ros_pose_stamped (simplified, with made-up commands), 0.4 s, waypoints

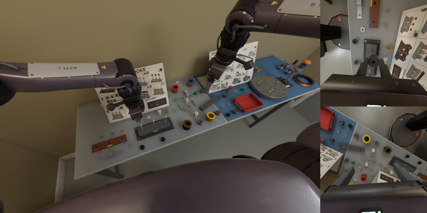R 465 -353 313, 0 0 -100, -63 78 0, 110. L 446 21 184, 0 0 -100, 99 10 1, 31. Base. Camera 127 -20 711, 55 -14 -82, -24 -97 0
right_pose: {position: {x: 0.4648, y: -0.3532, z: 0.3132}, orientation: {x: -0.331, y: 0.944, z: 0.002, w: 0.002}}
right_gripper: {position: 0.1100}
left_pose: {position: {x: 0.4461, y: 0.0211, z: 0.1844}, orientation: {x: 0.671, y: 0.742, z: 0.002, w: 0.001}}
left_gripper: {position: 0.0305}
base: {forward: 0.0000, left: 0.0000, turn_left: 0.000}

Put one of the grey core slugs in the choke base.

right_pose: {position: {x: 0.4650, y: -0.3527, z: 0.3134}, orientation: {x: -0.331, y: 0.944, z: 0.002, w: 0.002}}
left_pose: {position: {x: 0.4373, y: 0.0019, z: 0.1879}, orientation: {x: 0.670, y: 0.742, z: 0.000, w: 0.002}}
left_gripper: {position: 0.0205}
